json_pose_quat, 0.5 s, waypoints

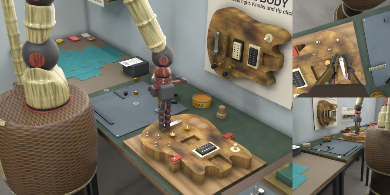R 425 -184 918, 0 0 -100, 7 100 0, 15. Base. Camera -166 -1270 1695, 38 79 -47, 90 -44 -2
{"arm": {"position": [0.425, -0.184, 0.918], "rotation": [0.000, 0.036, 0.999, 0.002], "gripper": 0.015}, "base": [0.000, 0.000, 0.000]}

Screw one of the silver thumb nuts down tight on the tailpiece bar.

{"arm": {"position": [0.426, -0.185, 0.918], "rotation": [0.000, -0.191, 0.982, 0.002], "gripper": 0.027}}
